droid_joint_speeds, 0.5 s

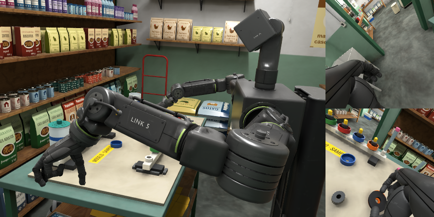R joints 105 93 -116 103 80 -40 30, 480 -468 117, 5 20 -98, 98 -21 1, 18, tips 14 17 91, 14 59 91, 5 38 55, -9 35 49, -18 34 44. L joints 126 76 -115 104 77 -68 41, 529 408 265, 0 0 -100, -98 -21 0, 69, tips 13 2 105, 20 -80 105, 5 -80 105, -8 -33 55, -18 -33 50. Torso joints 752. Base. Camera 243 923 598, 14 -95 -28, -99 -16 5

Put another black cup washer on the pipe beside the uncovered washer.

[0.13, 0.43, -0.03, 0.33, -0.07, -0.15, -0.15, 0.96, 0.000, 0.000, 0.000, 0.000, 0.000, 0.000, 0.000, 0.000, 0.000, 0.000, 0.000, 0.000, 0.000, 0.000, 0.000, 0.00, -0.01, 0.00, -0.01, 0.00, 0.00, 0.00, 0.14, 0.000, 0.000, 0.000, 0.000, 0.000, 0.000, 0.000, 0.000, 0.000, 0.000, 0.000, 0.000, 0.000, 0.000, 0.000, 0.000, 0.000, 0.000, 0.000]
